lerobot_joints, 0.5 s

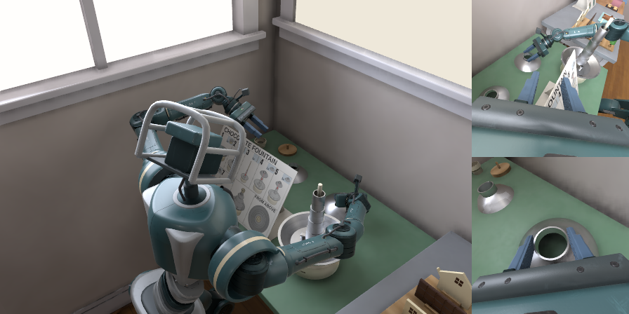R joints 79 8 -105 40 -36 26 -60, 701 25 52, 47 68 -56, 83 -56 2, 57. L joints 111 80 -96 104 -40 59 -48, 465 262 329, 35 -80 -49, -91 -41 0, 39. Torso joints 315. Base. Camera -336 -775 1167, 45 67 -59, 82 -57 -3
{"right_j1.pos": 78.7, "right_j2.pos": 7.9, "right_j3.pos": -104.5, "right_j4.pos": 39.9, "right_j5.pos": -36.4, "right_j6.pos": 25.7, "right_j7.pos": -60.1, "right_grip.pos": 52, "left_j1.pos": 111.4, "left_j2.pos": 80.0, "left_j3.pos": -95.5, "left_j4.pos": 103.9, "left_j5.pos": -40.2, "left_j6.pos": 59.1, "left_j7.pos": -48.3, "left_grip.pos": 36, "t1.pos": 315.0, "forward.pos": 0.0, "left.pos": 0.0, "turn_left.pos": 0.0}

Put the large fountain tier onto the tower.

{"right_j1.pos": 93.0, "right_j2.pos": 12.9, "right_j3.pos": -112.8, "right_j4.pos": 52.4, "right_j5.pos": -33.6, "right_j6.pos": 26.4, "right_j7.pos": -49.9, "right_grip.pos": 43, "left_j1.pos": 111.5, "left_j2.pos": 80.0, "left_j3.pos": -95.4, "left_j4.pos": 103.8, "left_j5.pos": -40.2, "left_j6.pos": 59.2, "left_j7.pos": -48.2, "left_grip.pos": 36, "t1.pos": 314.0, "forward.pos": 0.0, "left.pos": 0.0, "turn_left.pos": 0.0}
